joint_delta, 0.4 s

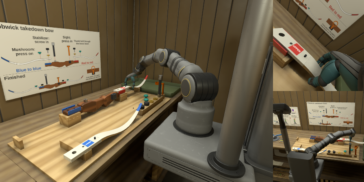R joints 46 66 12 40 20 51 -51, 586 -339 81, -1 8 -100, 100 0 -1, 46, tips 13 9 105, 17 68 105, 3 68 105. Torso joints 581. Base. Camera -30 578 388, 50 -82 -29, -85 -53 3

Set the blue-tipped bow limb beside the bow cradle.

R502457505512498538497503t500499500i500502500m500502500
